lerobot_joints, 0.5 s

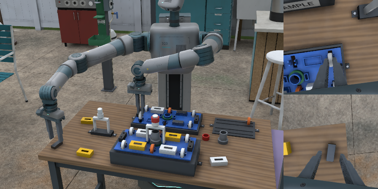R joints 85 48 -89 44 -90 86 -159, 714 -598 49, 0 0 -100, -43 -90 0, 55. L joints 99 -8 -103 92 98 -76 87, 479 -182 85, 0 0 -100, -18 -98 0, 13. Torso joints 650. Base. Camera 2129 25 994, -89 -11 -44, -10 99 -4
{"right_j1.pos": 84.9, "right_j2.pos": 48.3, "right_j3.pos": -88.9, "right_j4.pos": 43.9, "right_j5.pos": -90.3, "right_j6.pos": 85.5, "right_j7.pos": -158.9, "right_grip.pos": 43, "left_j1.pos": 98.9, "left_j2.pos": -7.8, "left_j3.pos": -102.8, "left_j4.pos": 92.0, "left_j5.pos": 98.3, "left_j6.pos": -75.7, "left_j7.pos": 87.5, "left_grip.pos": 10, "t1.pos": 650.1, "forward.pos": 0.0, "left.pos": 0.0, "turn_left.pos": 0.0}

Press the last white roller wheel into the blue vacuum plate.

{"right_j1.pos": 82.5, "right_j2.pos": 48.0, "right_j3.pos": -88.8, "right_j4.pos": 43.4, "right_j5.pos": -90.4, "right_j6.pos": 82.8, "right_j7.pos": -159.8, "right_grip.pos": 43, "left_j1.pos": 96.0, "left_j2.pos": -8.3, "left_j3.pos": -105.0, "left_j4.pos": 91.6, "left_j5.pos": 95.3, "left_j6.pos": -73.9, "left_j7.pos": 88.0, "left_grip.pos": 0, "t1.pos": 650.2, "forward.pos": 0.0, "left.pos": -0.1, "turn_left.pos": 0.0}
